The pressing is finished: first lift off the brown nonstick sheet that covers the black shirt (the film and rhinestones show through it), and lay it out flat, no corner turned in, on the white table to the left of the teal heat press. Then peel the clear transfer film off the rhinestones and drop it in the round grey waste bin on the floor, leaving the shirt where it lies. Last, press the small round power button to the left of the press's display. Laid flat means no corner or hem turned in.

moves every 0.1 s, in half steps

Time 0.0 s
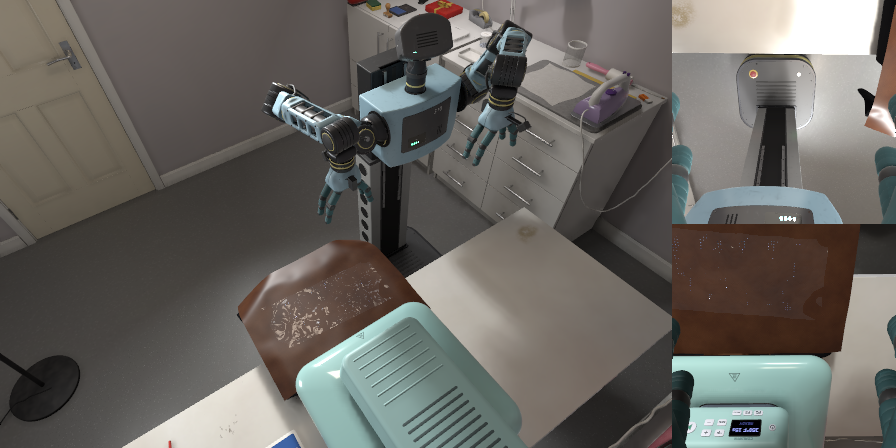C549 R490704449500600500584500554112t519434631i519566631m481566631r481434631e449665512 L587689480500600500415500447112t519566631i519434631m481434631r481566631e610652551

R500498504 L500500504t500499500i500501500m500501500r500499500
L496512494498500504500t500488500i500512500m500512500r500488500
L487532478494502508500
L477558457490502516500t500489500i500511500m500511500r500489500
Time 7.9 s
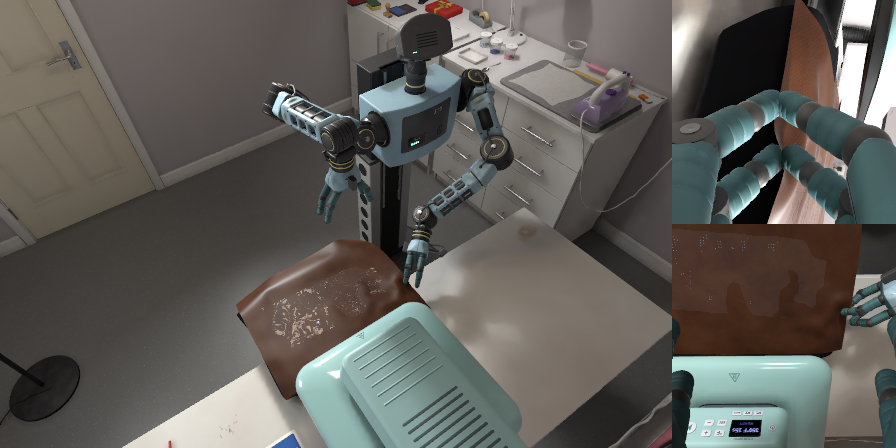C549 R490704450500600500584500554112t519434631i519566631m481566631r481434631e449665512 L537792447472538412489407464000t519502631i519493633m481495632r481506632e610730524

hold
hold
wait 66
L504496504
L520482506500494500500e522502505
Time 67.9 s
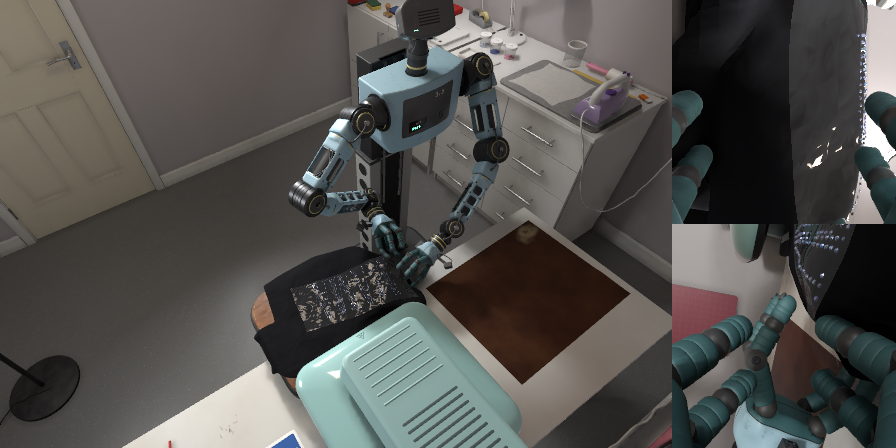C549 R525785473535516408471595505032t519476631i519525631m481524631r481476631e460731484 L535799457427531439476405480090t519553631i519447631m481447631r481553631e613746546

R500506500t500505500r500505500
R498506502t500505500i500494500m500494500r500505500
R498506502t500505500i500494500m500494500r500505500 Li500478494
R498506502t500505500i500494500m500494500r500505500 Lm500495499
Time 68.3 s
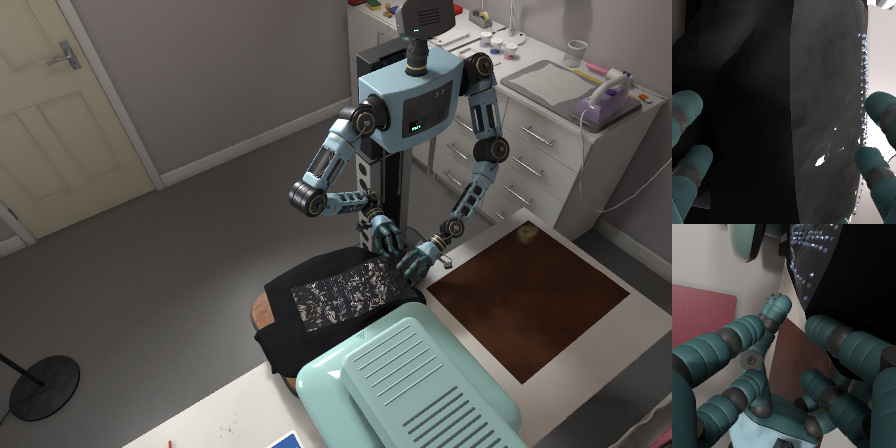C549 R525785473535516408471595505021t519482631i519519632m481518631r481481631e460731484 L535799457427531439476405480090t519553631i519447631m481447631r481553631e613746546

R500506500t500505500i500494500m500494500r500505500
R500506500t500505500i500494500m500494500r500505500
R500506500t500505500i500493499m500494500r500505500
R500506500t500505500i500493499m500494500r500505500
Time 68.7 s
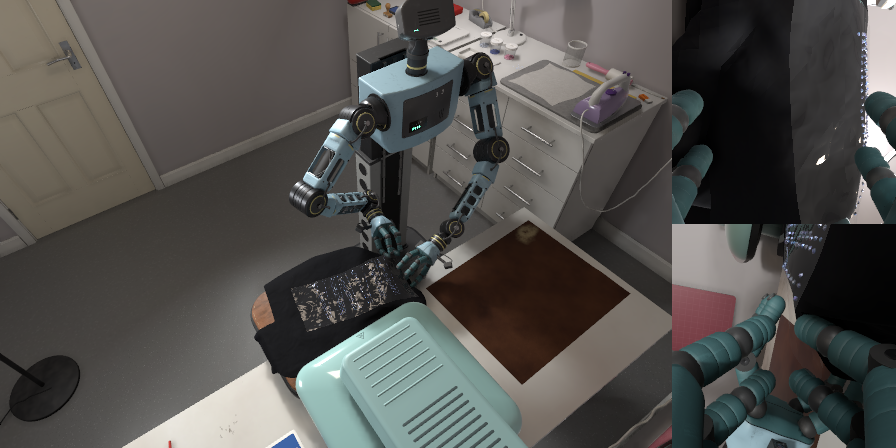C549 R525787473535516408471595505008t519489631i519513632m481510631r481487631e460731484 L535799457427531439476405480090t519553631i519447631m481447631r481553631e614746546

R500506500t500505500i500493499m500494500r500505500
R500506500t500505500i500494500m500494500r500505500
Rt500505500i500495500m500494500r500505500
R500502502t500506500i500494500r500506500
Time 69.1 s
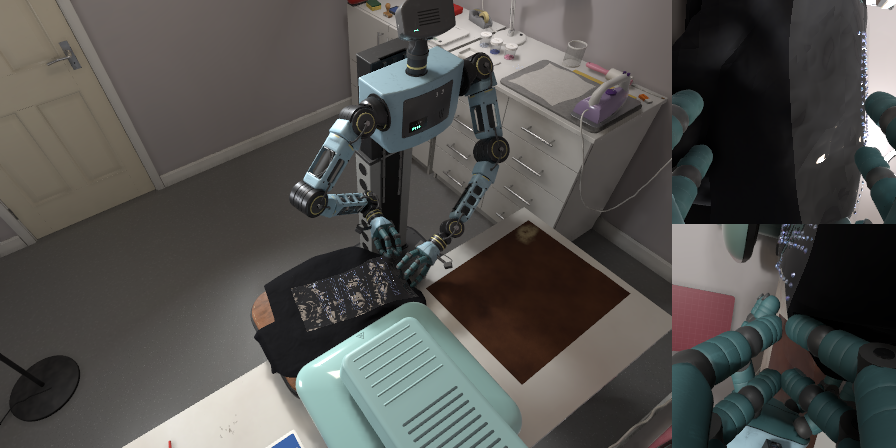C549 R525788473535516408471595505000t519493632i519509632m481505632r481491632e461732484 L535799457427531439476405480090t519553631i519447631m481447631r481553631e614746546

Rt500507499i500492499m500495499r500507499 Lm500496498
Rt500503499i500496499r500508499
Rt500509496i500487494m500488494r500512495
Rt500518490i500474485m500475485r500524486
Rt500525485i500464476m500465475r500534476
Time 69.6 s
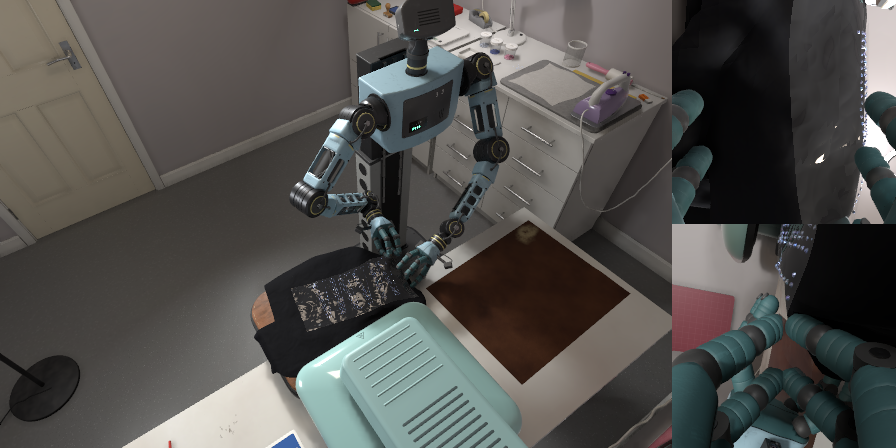C549 R524788473535516408471595505000t519494633i519509633m481505633r481494633e461732484 L535799457427531439476405480090t519553631i519447631m481447630r481553631e614746546

Rt500527483i500462472m500463472r500535473 Lm500496500
Rt500526484i500461473r500535474 Li500478492
Rm500464473
hold
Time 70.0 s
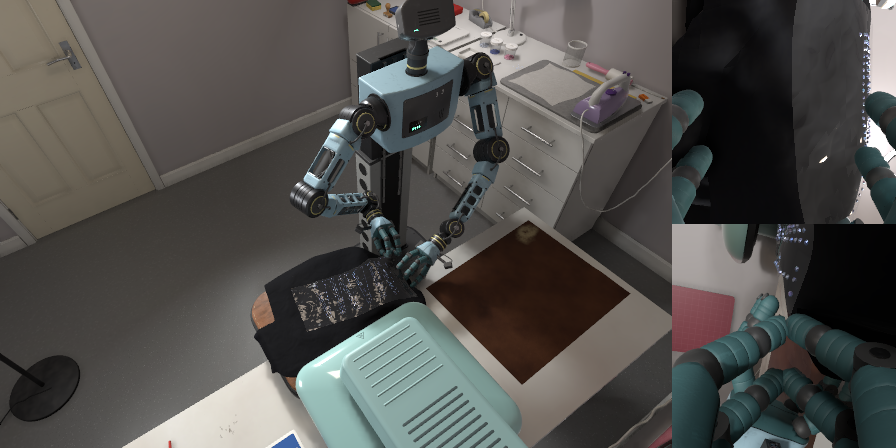C549 R524788473535516407470595505000t518498631i519508633m481504632r481495632e461732484 L535799457427531439476405480090t519553631i519447631m481447631r481553631e614746546

hold
hold
hold
hold
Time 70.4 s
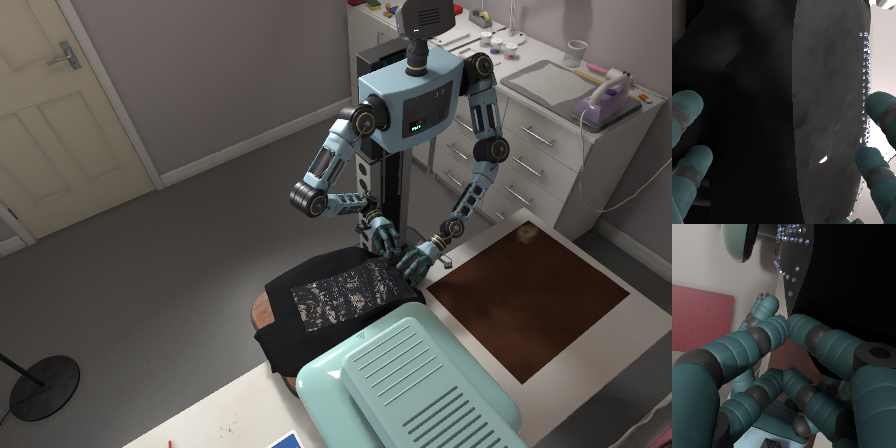C549 R524788473535516408471595505000t518498631i519508633m481504632r481495632e461732484 L535799457427531439476405480090t519553631i519447631m481447631r481553631e614746546

hold
Li500478493
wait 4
R500496500500500498500
R494482496504500492500
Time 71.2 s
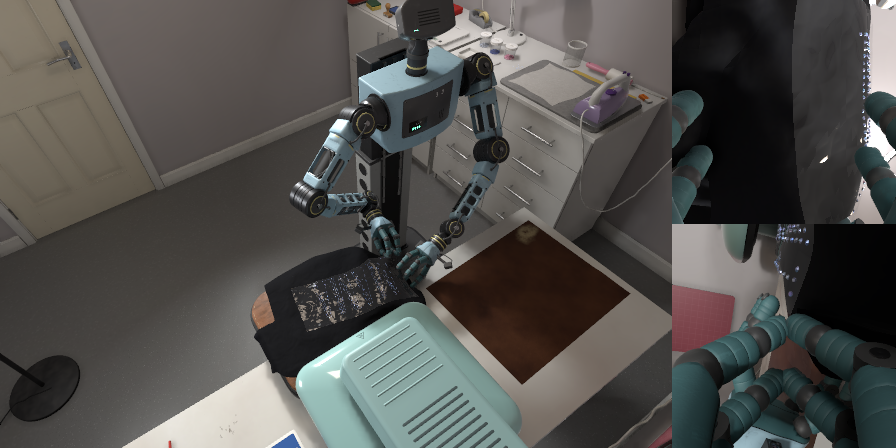C549 R524788473535516408471595505000t518498631i519508633m481504632r481495632e461732484 L535799457427531439476405480090t519553631i519447631m481447631r481553631e614746546

R488466492508498486500
R480454488510498480500 Lm500495500
R476450485513498478500 Lm500495500
R472452483513500476500
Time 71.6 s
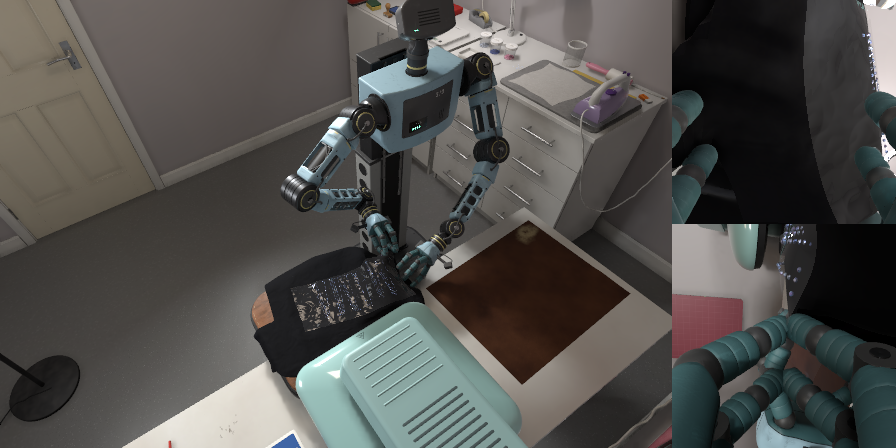C549 R522782471537518409480597511000t518498631i519508633m481504632r481495632e455724484 L535799457427531439477405480090t519553631i519447631m481450632r481553631e614746546

R470454483515502474500 Lm500492499
R468454481515502472500 Lm500492498
R468456481515502472500t500522486
R474468487510502480500 Lm500492498
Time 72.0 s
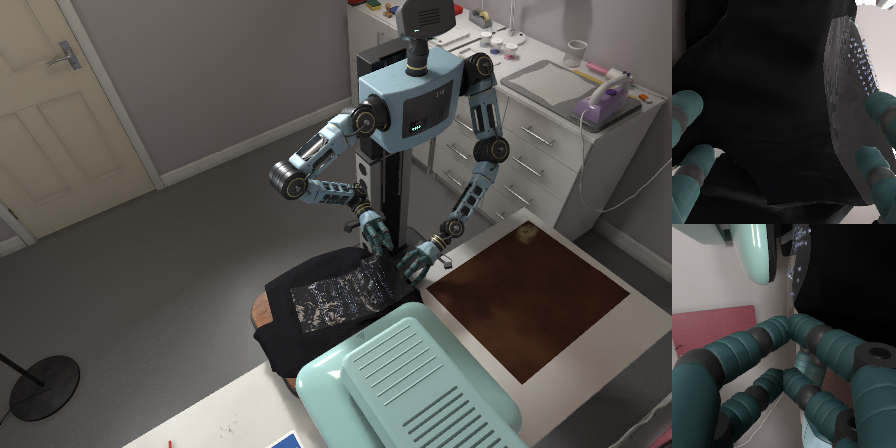C549 R517775468540521411495598521000t518498631i519509633m481504632r481495632e448713485 L535799457427530439477405480090t519553631i519447631m481449632r481553631e614746546

hold
Lm500491498
Lm500490497
hold
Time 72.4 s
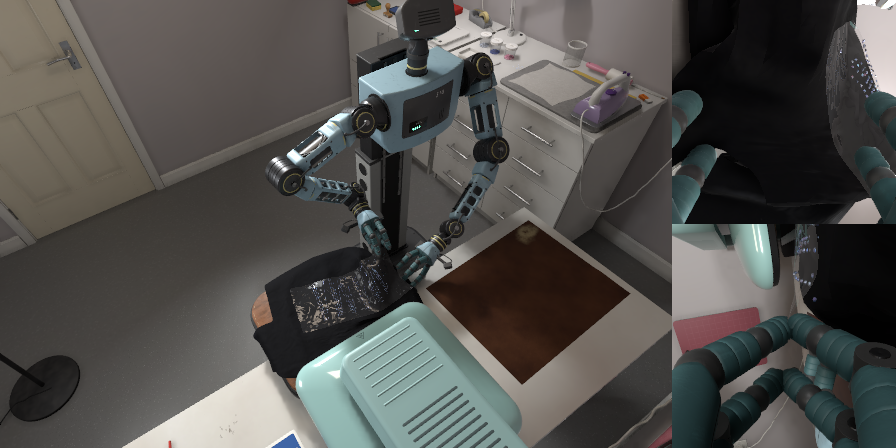C549 R515773467541522411500597524000t518499631i519509633m481504632r481495632e446709486 L535799457427530439477405480090t519553631i519447631m481449632r481553631e613746546

Lm500489497
hold
Lm500489498
Li500478494m500489498
Lm500488498
hold
Li500479493m500489497
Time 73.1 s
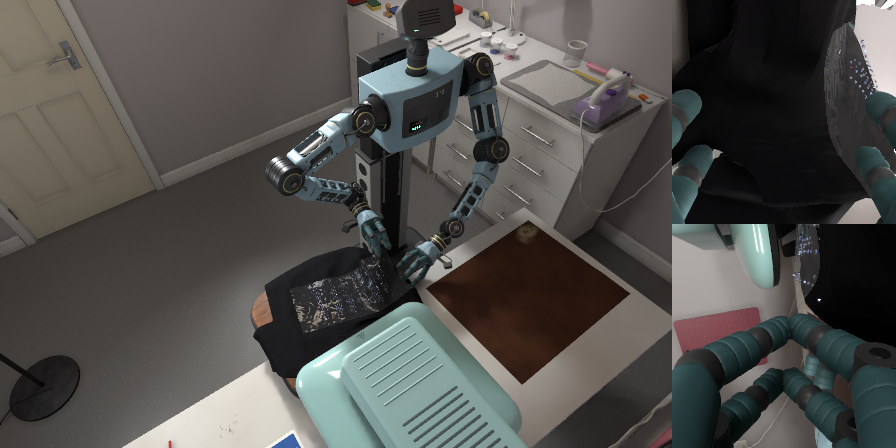C549 R515773467541522411500597524000t518499631i519509633m481504632r481495632e446709486 L535799457427530439477405480090t519553631i519446632m481448631r481553631e613746546

hold
Li500480493m500489497
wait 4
Lm500488497
R492498496498502500500 L504510502i500480492
R478500485502504498500 L506516502
R463500475506506496500 L506520502
R453502469508506494500 Li500480493
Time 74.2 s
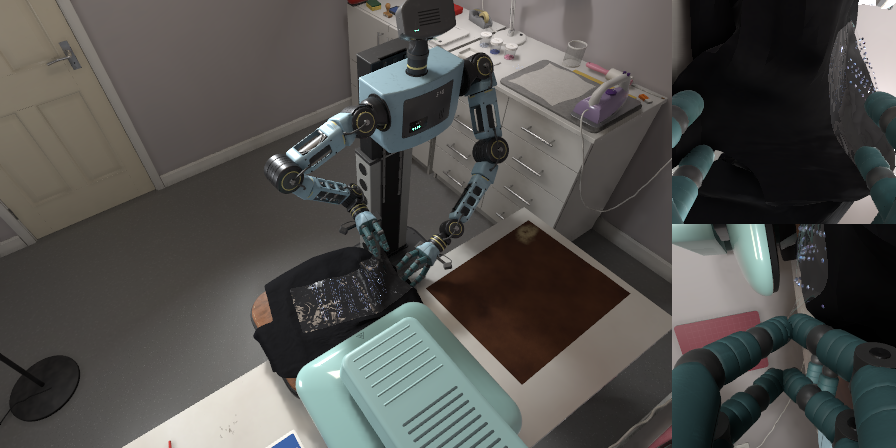C549 R514773465540522411501597525000t518499630i519509633m481504632r481495632e445706487 L535799457427530439477405480089t519553631i519447631m481448631r481553631e613746546

R449504465508508496500
R449504463508508496500 Li500477493m500485496
R449504461508508498500 Lm500484496
R447504461506508500500 Li500476493
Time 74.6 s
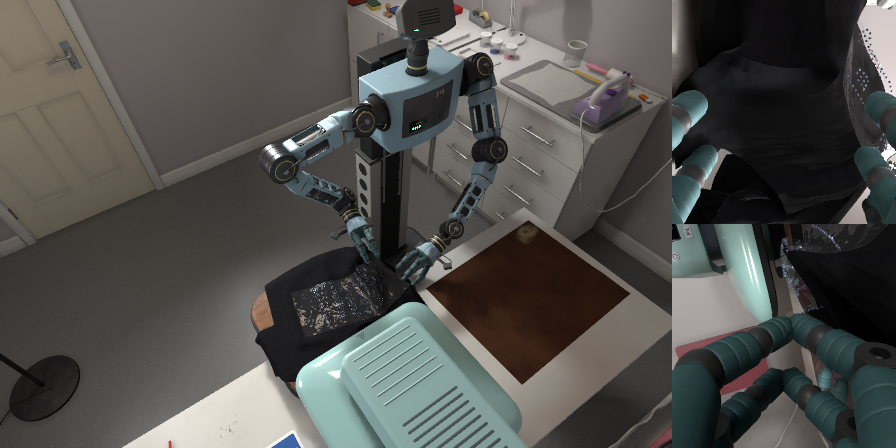C549 R506774460538526411505595530000t518499630i519509633m481504632r481495632e442699489 L535800457427530439477405481087t519553631i519450631m481450632r481553631e612746546

R447504461506508502500 Li500475493m500483496
R447504461506508504500 Li500474493m500482495
R445506461506508506500i500461472
R443506459506510506500 Li500473493m500481495
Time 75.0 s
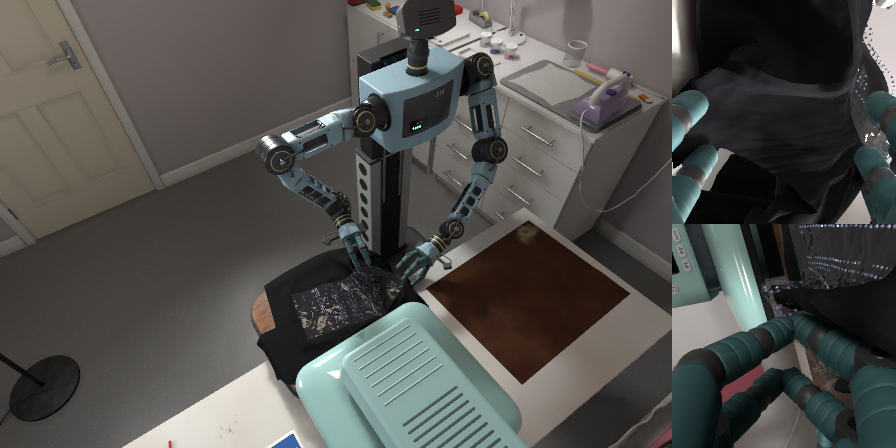C549 R498775453535531411506594535000t518500630i519510634m481504632r481495632e440693492 L535799457426530439478404481087t519553631i519450631m481450631r481553631e612746546

R443506459508510506500 Li500473492
R443506457508508506500 Li500472492m500480495
R449506461506508508500 Li500472491m500479494
R467506475 Li500479494m500486496
